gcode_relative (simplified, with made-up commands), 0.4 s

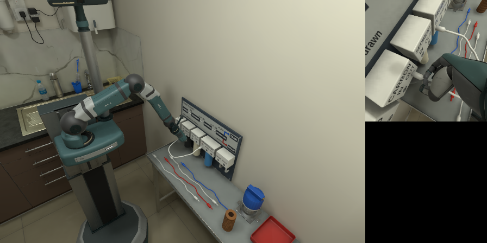R 99 623 976, -55 50 -67, 81 10 -58, 0, tips 17 36 106, 19 50 107, 7 44 65. Base. Camera 980 -68 1933, -64 49 -59, 60 80 3

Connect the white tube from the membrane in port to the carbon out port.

G91 G1 X-0.9 Y-9.1 Z0.4
M100 (thumb) -3.1 -27.7 18.2
M100 (index) -7.1 34.4 21.1
M100 (middle) -0.9 0.0 5.2
